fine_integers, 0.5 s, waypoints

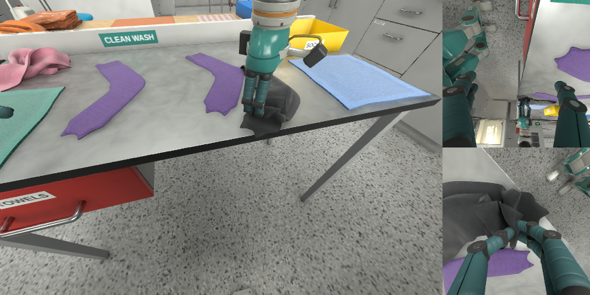R 438 -169 834, 5 -6 -100, -74 67 -8, 1, tips 0 -11 146, 12 7 147, -12 7 147. L 362 240 902, 0 -58 -81, 100 0 0, 126, tips 0 75 145, 12 -74 147, -12 -74 147. Base. Head -15 50. Camera 183 -20 1033, 62 -17 -77, -26 -97 0
43779,-16856,83356,-12635,28473,-1135,84,0,-1084,14604,1151,679,14705,-1151,742,14730,36240,23987,90207,18697,18680,-6012,12610,0,7513,14545,1151,-7407,14654,-1151,-7407,14654,0,0,0,-2604,8726

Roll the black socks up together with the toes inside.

43790,-16868,83362,-12634,28470,-1135,3062,0,-2513,14548,1151,2296,14641,-1151,2280,14654,36241,23986,90204,18697,18680,-6013,12610,0,7514,14544,1151,-7407,14654,-1151,-7407,14654,6,-6,1,-2604,8711
